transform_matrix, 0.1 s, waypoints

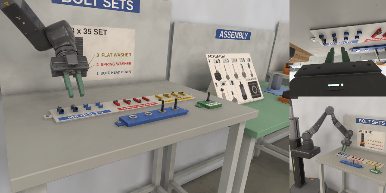R 559 14 924, -11 -63 -77, 98 -18 1, 22. Base. Camera 258 -590 1116, 68 68 -29, 72 -70 6
matrix: 0.150 0.983 -0.107 0.559 0.757 -0.184 -0.626 0.014 -0.635 0.013 -0.772 0.924; gripper: 0.022
base: 0.000 0.000 0.000

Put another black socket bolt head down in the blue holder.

matrix: 0.132 0.983 -0.127 0.553 0.708 -0.183 -0.682 0.020 -0.694 0.000 -0.720 0.913; gripper: 0.023
